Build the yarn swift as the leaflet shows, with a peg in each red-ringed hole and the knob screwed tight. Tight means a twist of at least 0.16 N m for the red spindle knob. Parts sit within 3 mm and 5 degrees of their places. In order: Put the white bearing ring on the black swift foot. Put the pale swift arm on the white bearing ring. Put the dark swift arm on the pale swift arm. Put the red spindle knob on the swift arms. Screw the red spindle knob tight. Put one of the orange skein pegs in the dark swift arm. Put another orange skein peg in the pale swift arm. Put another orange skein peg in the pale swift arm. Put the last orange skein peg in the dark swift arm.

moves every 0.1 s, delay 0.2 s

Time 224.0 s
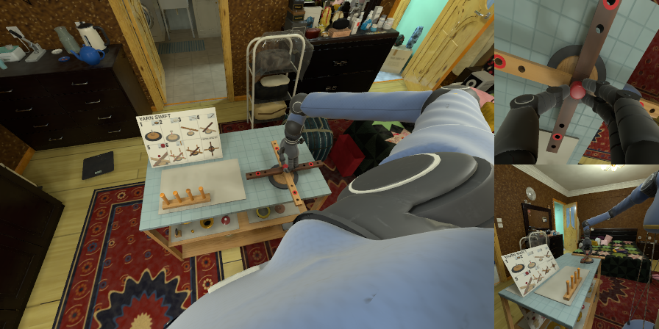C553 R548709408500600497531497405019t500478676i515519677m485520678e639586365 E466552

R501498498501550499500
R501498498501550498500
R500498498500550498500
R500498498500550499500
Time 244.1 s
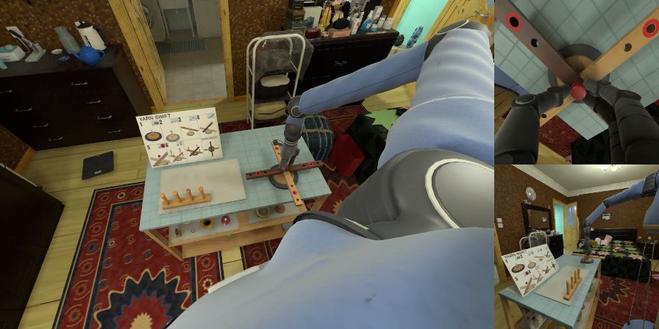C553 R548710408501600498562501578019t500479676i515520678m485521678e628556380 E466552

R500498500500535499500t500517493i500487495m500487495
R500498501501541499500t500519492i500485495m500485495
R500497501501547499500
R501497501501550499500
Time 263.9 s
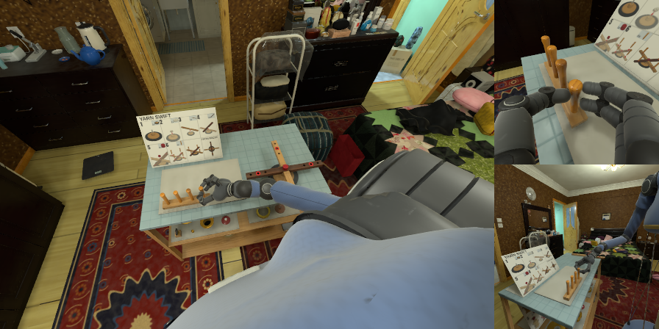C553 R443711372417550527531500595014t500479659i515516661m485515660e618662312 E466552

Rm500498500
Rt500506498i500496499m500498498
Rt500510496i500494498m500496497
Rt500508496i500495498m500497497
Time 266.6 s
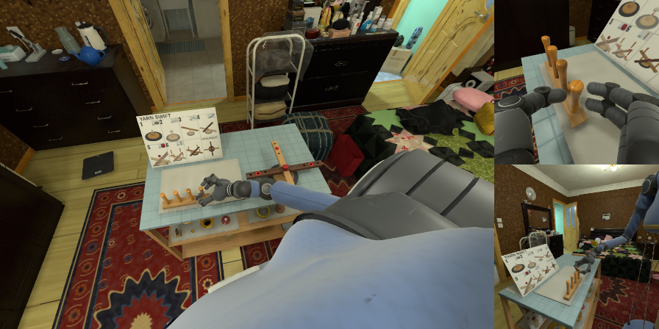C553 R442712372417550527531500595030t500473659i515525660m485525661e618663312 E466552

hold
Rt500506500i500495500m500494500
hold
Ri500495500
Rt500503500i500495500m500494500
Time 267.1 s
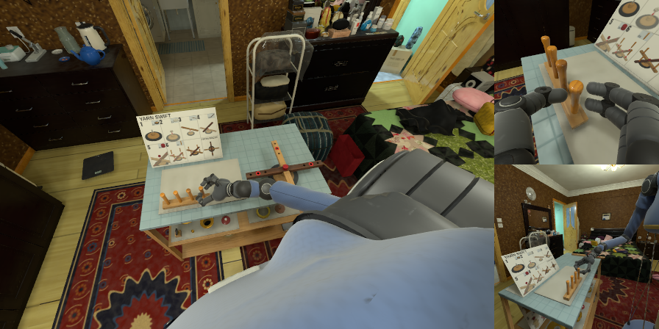C553 R442712372417550527531500595023t500477659i515522660m485522661e618663312 E466552

Rt500502500i500495500m500494500
Rt500503500i500495500
Rt500498499i500500499m500494499
Rt500498499i500501499m500494499
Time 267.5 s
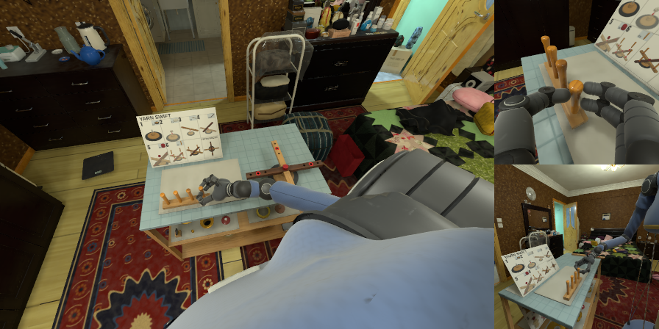C553 R442712372417550527531500595015t500479659i515518661m485515661e618663312 E466552

Rm500498500
Rt500507497i500495498m500498498
Rt500512495i500491497m500495496
Rt500515493i500488495m500491494
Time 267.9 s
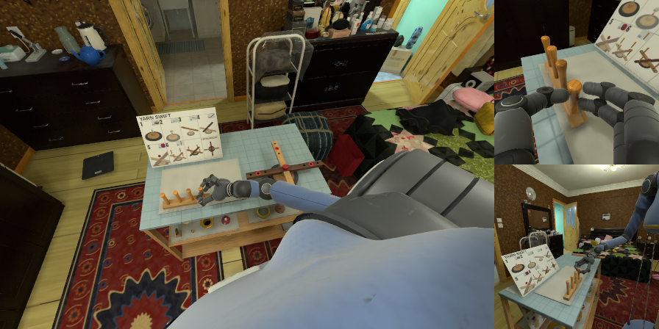C553 R442712372417550527531500595015t500478659i515518660m485513661e618663312 E466552

Rt500512494i500490496
Rt500512494i500490495m500489494
hold
hold
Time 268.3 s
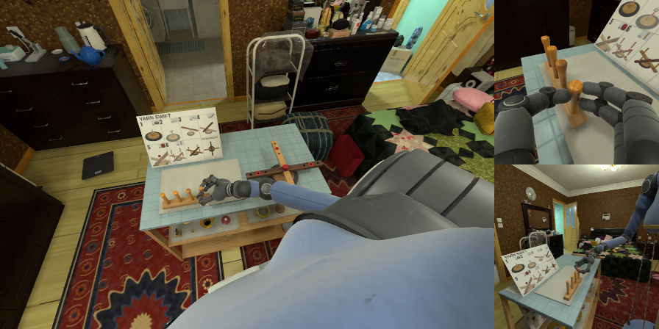C553 R442712372417550527531500595012t500481658i515516659m485514660e618663312 E466552

R500489498
R500477498
R502463499500501500500
R506454501500502499500
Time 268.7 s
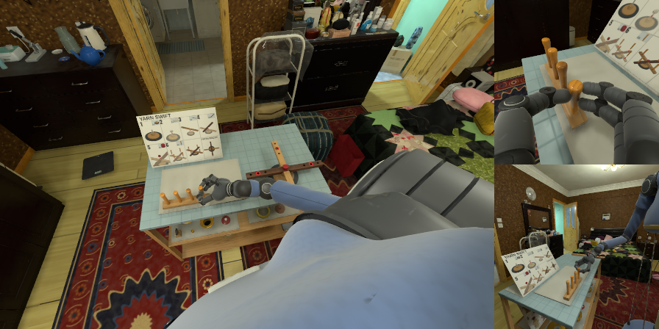C553 R442707372417549527531500595012t500481658i515516659m485514660e618662313 E466552

R522453506500503499500
R538461511499505498500
R551471514499506498500e546457509
R556480516499507498500e549453504
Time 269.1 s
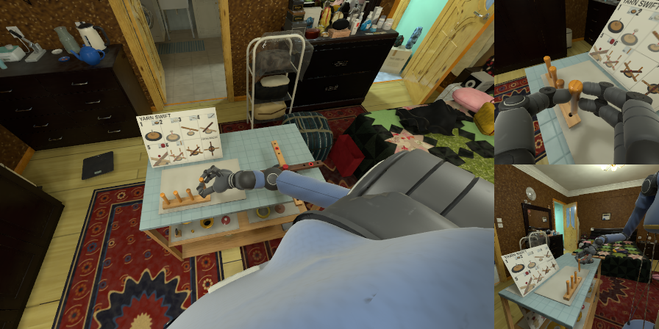C553 R451690375420551531536500593012t500481658i515516659m485514660e627653317 E466552

R557489517499508498500e548452498
R557494517499508498500e546452494
R557497517500509499500e542453490
R557499516500510499500e539454487
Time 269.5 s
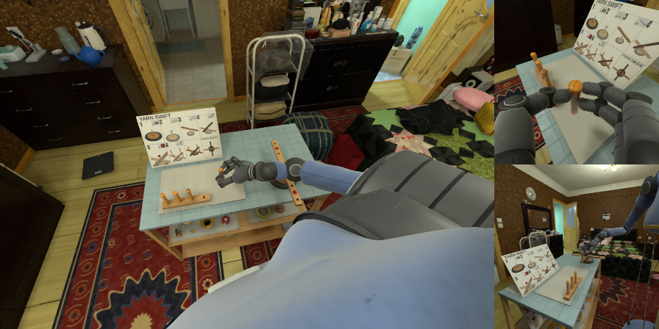C553 R474685382425554538545501589012t500481658i515516659m485514660e646634318 E466552

R555499516500510498500e534457486
R552499515500509499500e529461485
R550499515500509499500e525470478
R550500514501510499500e520487461
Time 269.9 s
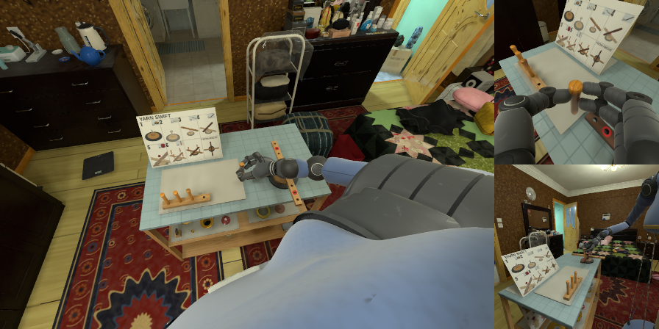C553 R497684390431556546556501583012t500481658i515516659m485514660e660616313 E466552

R551499514501511499500e517493456
R555499515501511500500t500511495i500489495m500488493e517487460
R558499517501511500500e517482464
R560500518501511500500e515483463
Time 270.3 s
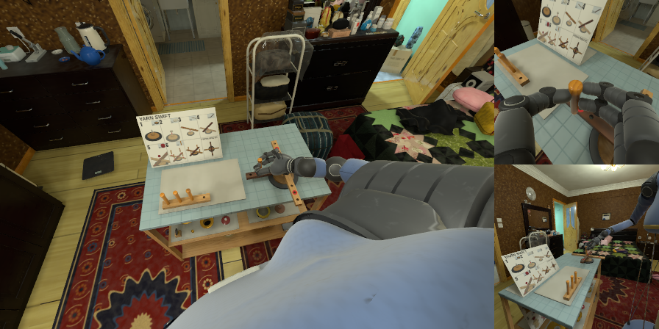C553 R519684397438556555567501574012t500481658i515516659m485514660e668609299 E466552

R560500518502511500500e512487462
R560500518502511500500e510489463
R561500518502510501500e508491463
R561501518502510501500e506492467
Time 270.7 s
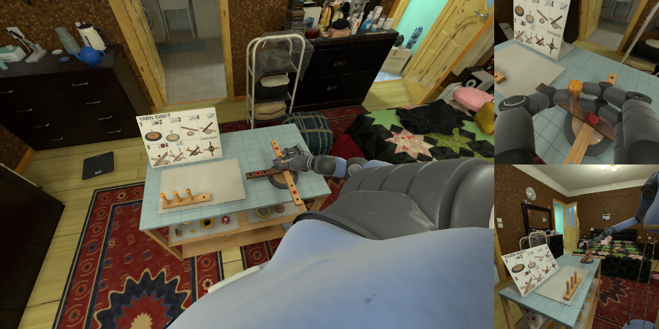C553 R544684404446555564577500564012t500480658i515516660m485514660e673602285 E466552

R559501518502509501500e504494471
R558502518502508501500e503495476
R555504517502507501500e500502476
R547507515502505500500e493519471
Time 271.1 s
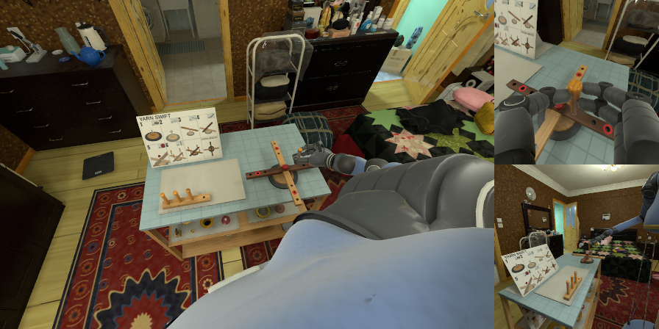C553 R572685414454552572585501553012t500480658i515516660m485514660e675599273 E466552

R535508511502504500500e486533470
R519511505e486533478
R505511501e488526488
R499509500e490521492
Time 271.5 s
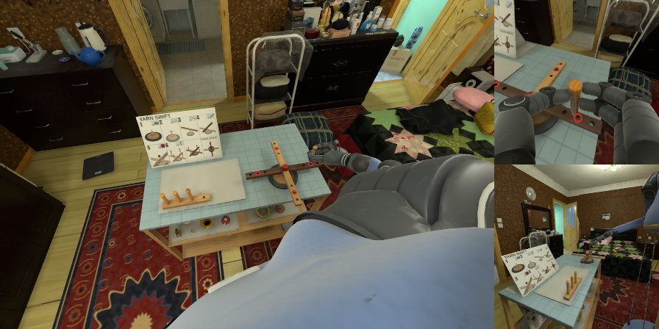C553 R584689418457550575587500550012t500480658i515516660m485514660e671608262 E466552

R499504500e491517493
R499502500e492516494
Re492514494
Re492514494
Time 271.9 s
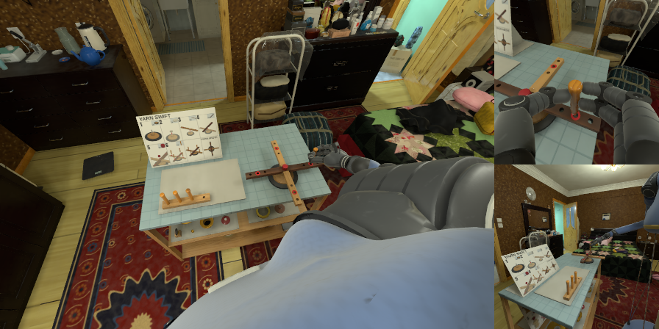C553 R585692418457550575587500550012t500480658i515516660m485514660e668616258 E466552

Re492514494
Re492514494
Re492512495
hold
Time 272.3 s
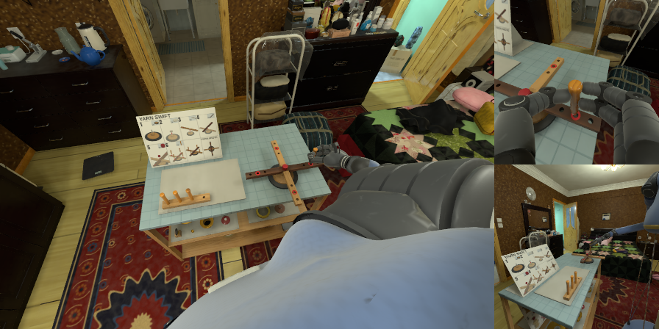C553 R585692418457550575587500550012t500480658i515516660m485514660e664622255 E466552

hold
R499500499
hold
hold
hold
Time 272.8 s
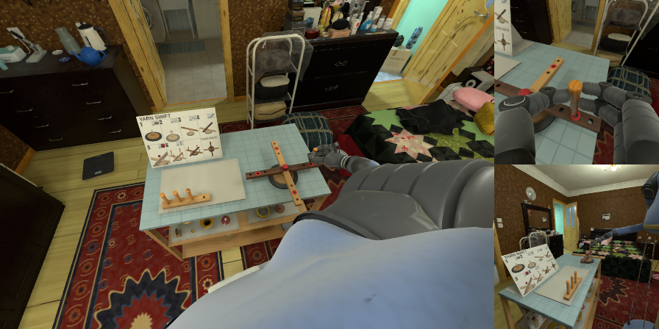C553 R585692418457550575587500550012t500480658i515516660m485514660e663624254 E466552

R499499500
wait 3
R500501500
R501502501499500501500
R502504501
R502504501t500511496i500489494
R500504501
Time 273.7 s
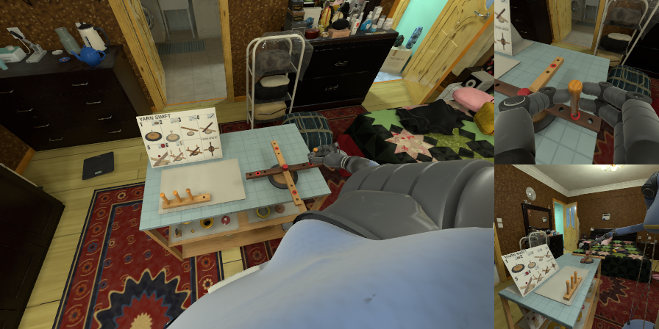C553 R585693418457551575587501550012t500480658i515516660m485514660e663624255 E466552

R499503500
R499502500
hold
R499500500
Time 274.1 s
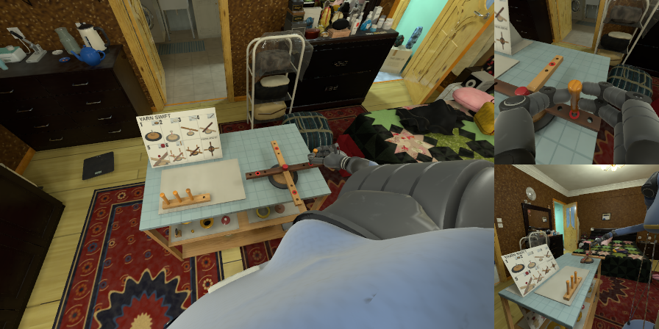C553 R586695418457551574587501550011t500480659i515515659m485513660e662625255 E466552

R499501500
R499502500
R500502499
R500503499
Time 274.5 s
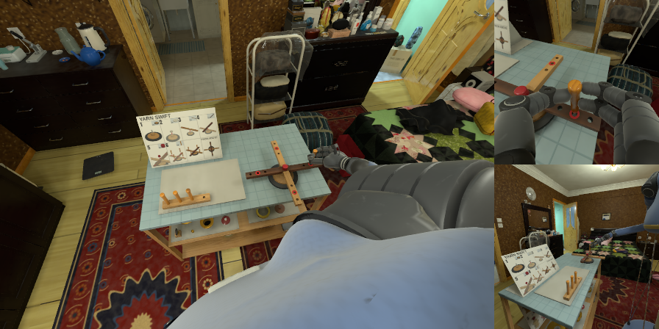C553 R586696419457551574587501550011t500480660i515515659m485513660e662625255 E466552

R499505499
R499505500
R499498499
hold
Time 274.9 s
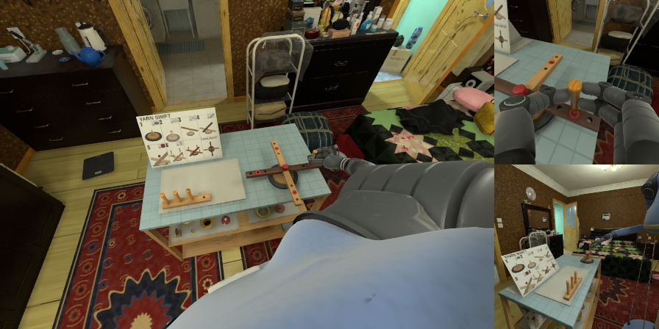C553 R586697419457550575587501550011t500480659i515515659m485513660e662626255 E466552

hold
hold
hold
hold
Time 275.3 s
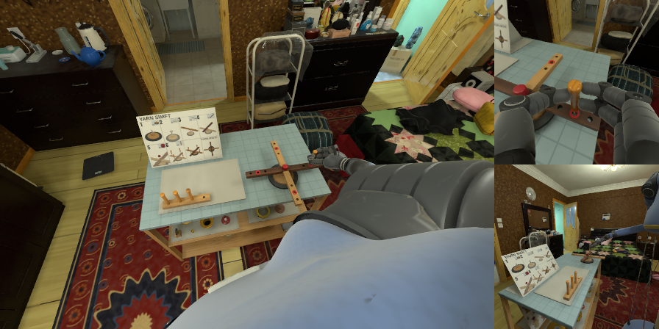C553 R586697418457551574587501550011t500480660i515515659m485513660e662626255 E466552

R499494500
R499490500
R499489500
R499492500
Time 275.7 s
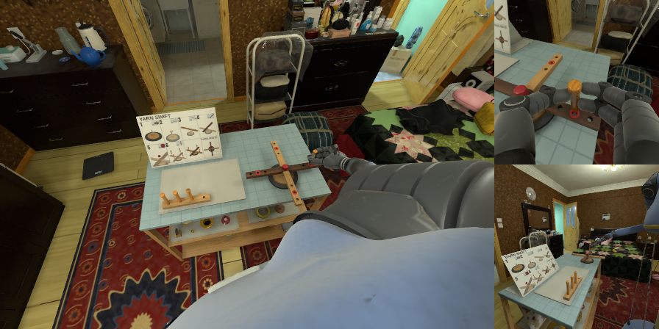C553 R586695418457551574587501550011t500480660i515515659m485513660e662625255 E466552

R499493500e498503500
R499495500e494509497
R499496499e491513495
R499497499e492512496
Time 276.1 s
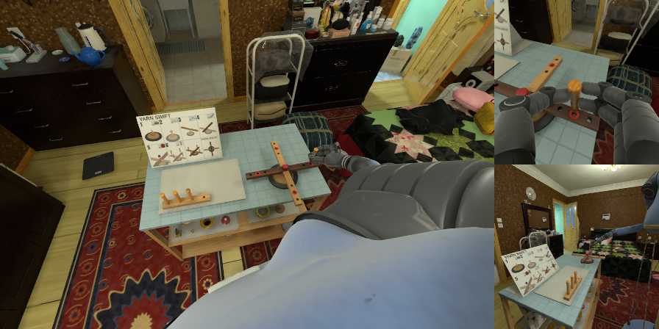C553 R586693418457551574587501550011t500480660i515515659m485513660e661626254 E466552

Re495507499
R499499500
hold
hold
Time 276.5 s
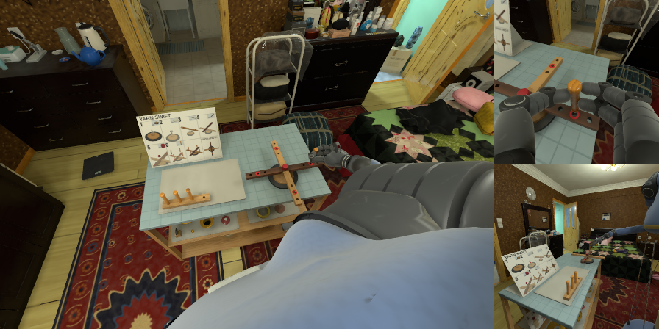C553 R586692418457551574587501550011t500480660i515515659m485513660e659629252 E466552

hold
R499499499499500500500
R500501498496500500500
R501503498496500500500
R500504499
R499503500
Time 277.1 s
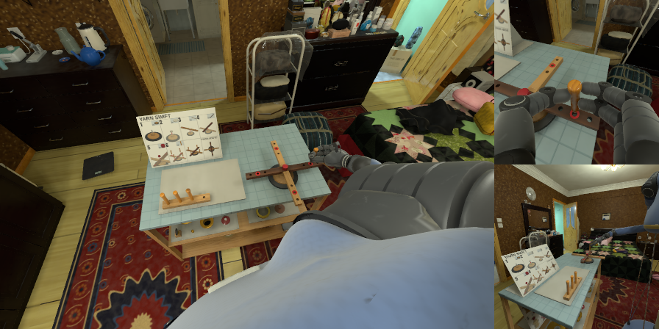C553 R586693418457553573587503550011t500480660i515515659m485513660e660628254 E466552

hold
R499500499
R499500499
R499501499
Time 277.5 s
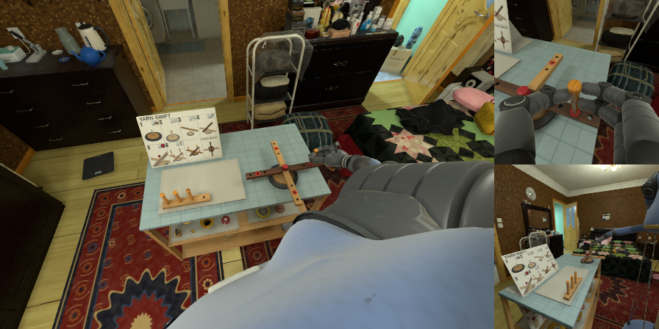C553 R586694418457554572587504550011t500480660i515515659m485513660e660628254 E466552

R499501500
R499501500
R499501500
R499502499
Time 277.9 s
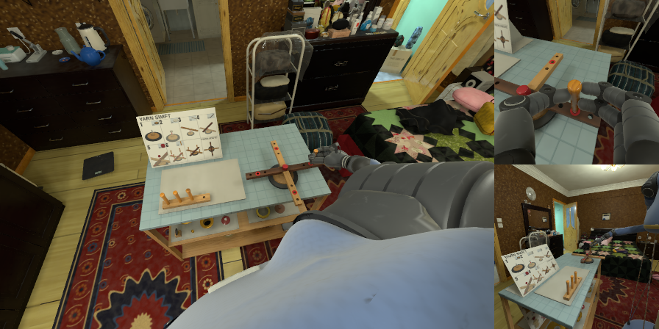C553 R586695418457554572587504550011t500480660i515515659m485513660e660629254 E466552

R499503499
R499504500
R500505500
R500505500
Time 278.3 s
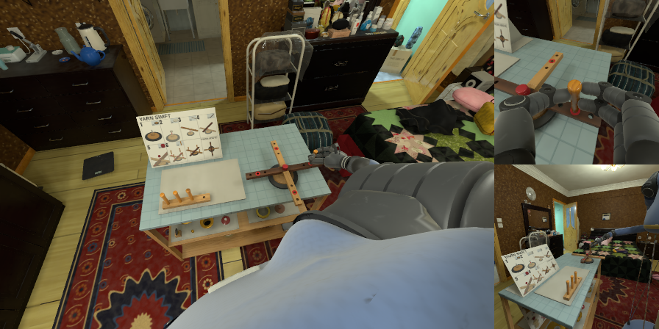C553 R586697418457554572587504550011t500480660i515515659m485513660e659630254 E466552

R499505499
R499504499
R499503499
hold
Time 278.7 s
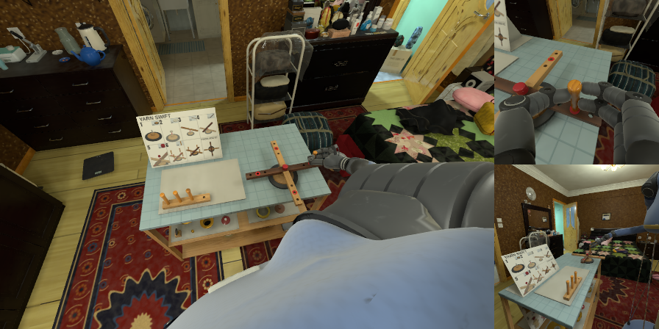C553 R586699418457554572587504549011t500480660i515515659m485513660e658631254 E466552

hold
Rt500512494m500489494
hold
Rt500507496i500494496m500493496
Rt500501499i500499499m500499499
Rt500499500i500501500m500501500
Rt500497500i500502500m500503500
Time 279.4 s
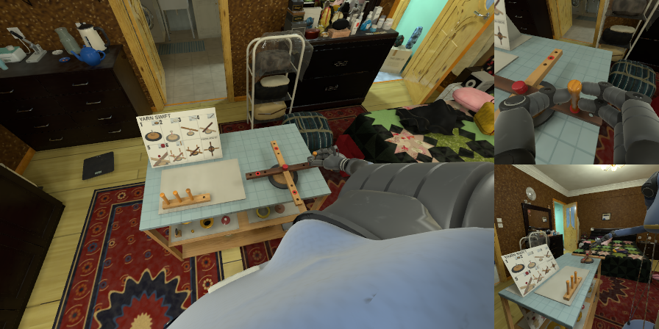C553 R586700418457554572587504549012t500480660i515515659m485513660e658631254 E466552

Rt500496500i500503500m500504500
Rt500494500i500506500m500509500
Rt500494499i500508500m500510500
Rt500498499
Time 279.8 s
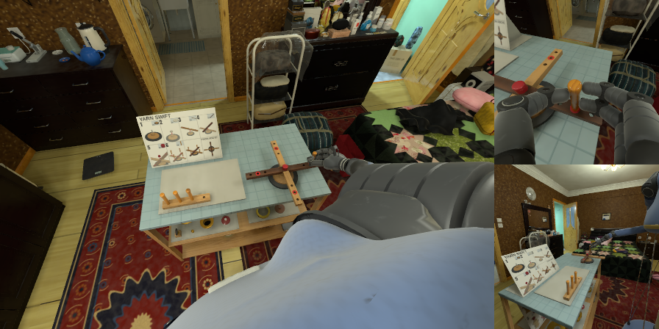C553 R586700418457554572587504550018t500476660i515518659m485516660e658631254 E466552

Rm500504500
hold
hold
hold
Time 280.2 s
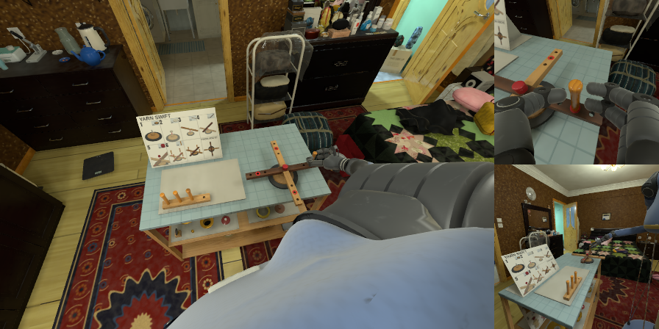C553 R586700418457554572587504550029t500473659i515525660m485525660e658631254 E466552

R501488497t500497500i500503501m500504500
R502476493
R500464488m500503500e499498486
R493459484499499500500e488513481
R472468481499497499500i500501500e482522486
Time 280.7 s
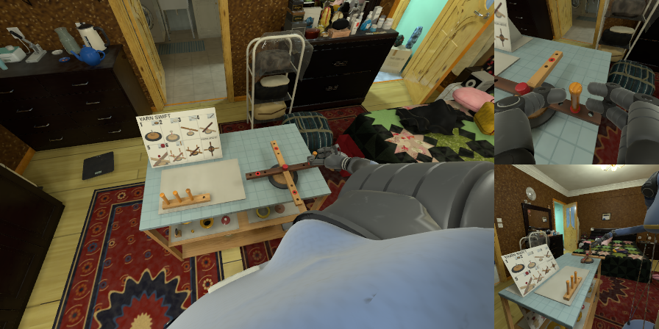C553 R587694416457554572587503550034t500471659i515527660m485528660e659629250 E466552

R451482481499496499500
R439493482499494499500
R438497482499493499500
R437498482499492499500
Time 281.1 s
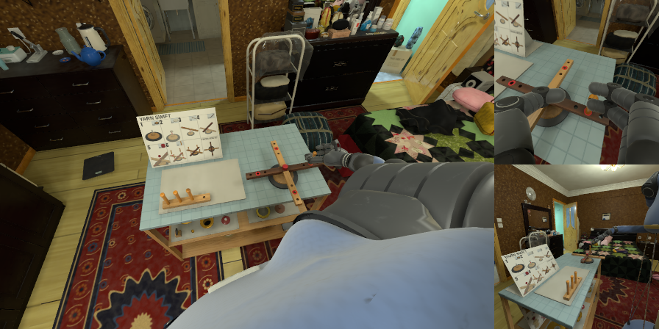C553 R574683409455555570585503553036t500470659i515528660m485528660e653637247 E466552

R436498481499492499500e494511518
R437498481499491500500e495510521
R437499481499491500500e493512523
R438499482500490500500e491514525
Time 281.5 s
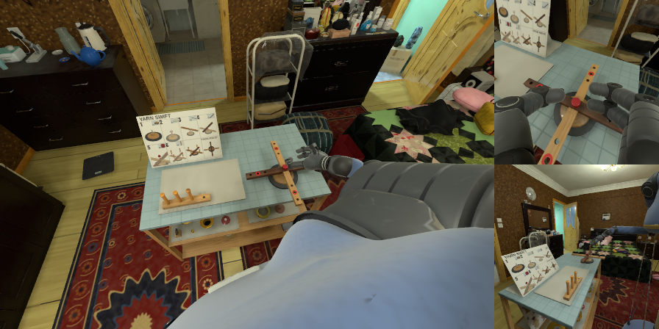C553 R548683400449557564579503561036t500470659i515528660m485528660e650642253 E466552

R438499482500490500500
R439499482500490500500
R439499482500490500500
R438499481500489501500
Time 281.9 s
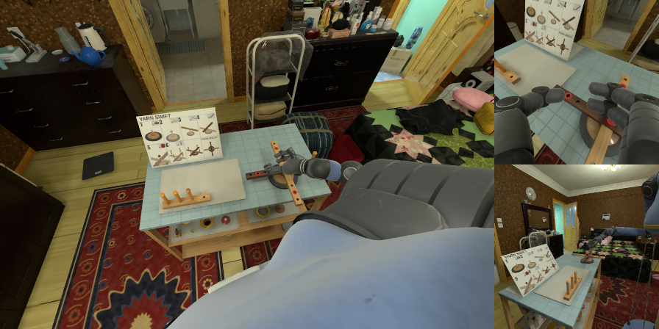C553 R522682393441557557570502571036t500470659i515528660m485528660e644649263 E466552

R438499481500489501500
R439499482500489501500
R438499482501490501500
R438500482501490502500e474518528
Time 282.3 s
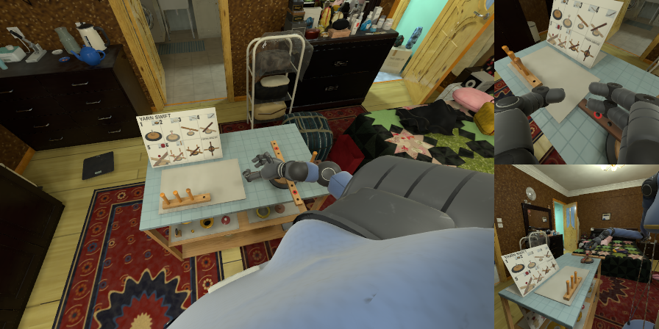C553 R496682385433556548559502580036t500470659i515528660m485528660e634659274 E466552

R438500481501490502500e475516529
R440502481501491502500e470518524
R441506481501492502500
R441512482501492502500
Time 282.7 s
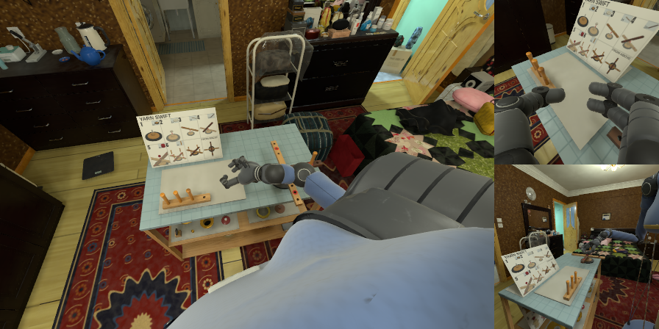C553 R470683377426554539548502588036t500470659i515528660m485528660e621668284 E466552

R443519482502492503500
R450531485502493503500
R460540487501495502500
R474544491501496502500
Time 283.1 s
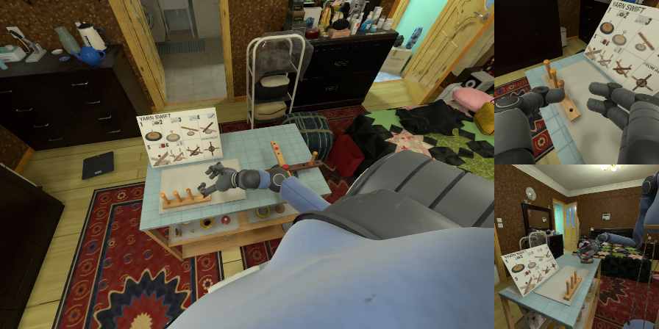C553 R446689370420551532538501593036t500470659i515528660m485528660e604678284 E466552

R486541495501497501500
R494530499501498501500
R495519501
R496509501
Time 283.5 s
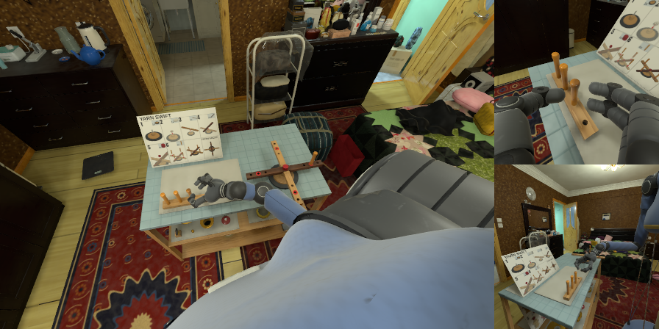C553 R436706367418549528533500595036t500470659i515528660m485528660e597681279 E466552

R497504500
hold
R500500499
R500500499
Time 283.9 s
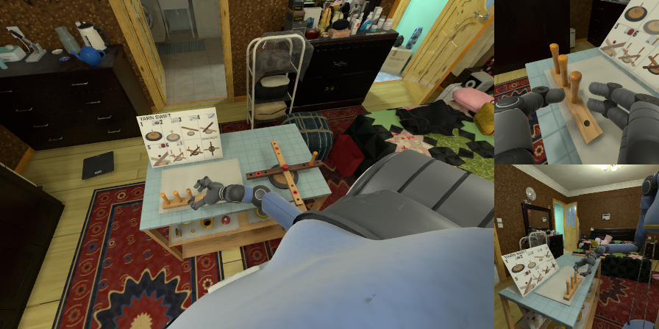C553 R434711368417549528532500595036t500470659i515528660m485528660e595682279 E466552

hold
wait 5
R500498498
hold
hold
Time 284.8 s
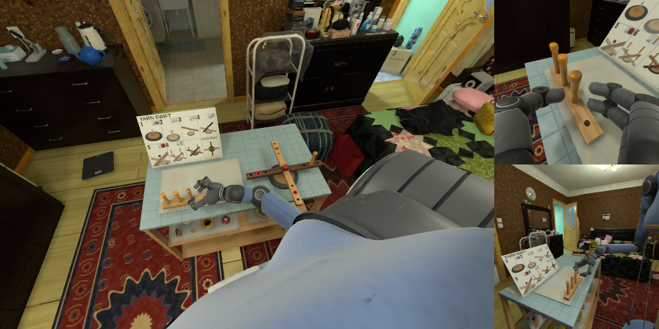C553 R434711368417549528532500595036t500470659i515528660m485528660e595682279 E466552

R500499499
R499499499t500501500i500499500
R493500501t500503499i500498499m500498499
R486501503t500501500i500499500m500499500
R484501504t500502499i500498499m500498499
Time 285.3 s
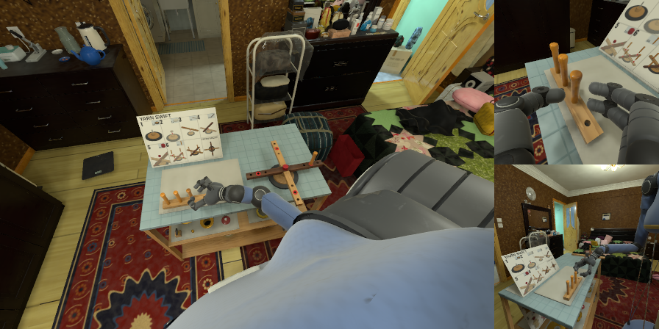C553 R433711368417549528532500595034t500471659i515528660m485528660e594682279 E466552

R486500503t500503499i500497499m500497499
R492499501t500505498i500496498m500496498
R497499499t500499501i500500501m500500501
Ri500501501
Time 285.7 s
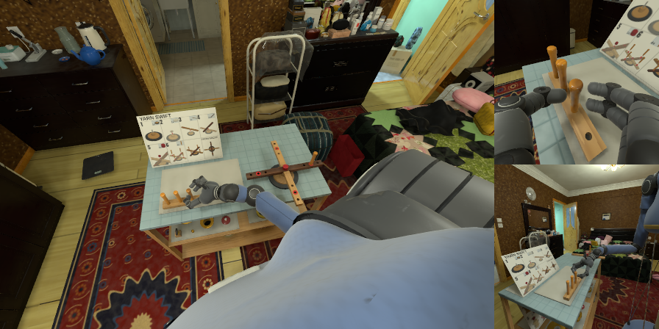C553 R428712369417549528532500595028t500474657i515525659m485525659e589684281 E466552

Ri500502501
Rt500503500i500496500m500496500
R500499499t500506500i500495500m500495500
Rm500495500
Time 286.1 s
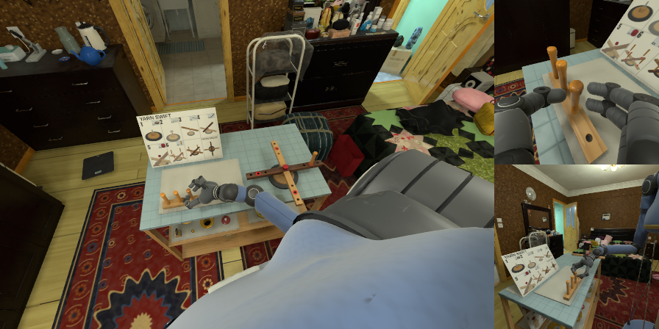C553 R428712369417549528532500595031t500472659i515526660m485526660e589684281 E466552

Rt500504500i500495500m500495500
Rt500503500i500495500m500495500
Ri500495500m500495500
Rt500503500i500495500m500495500
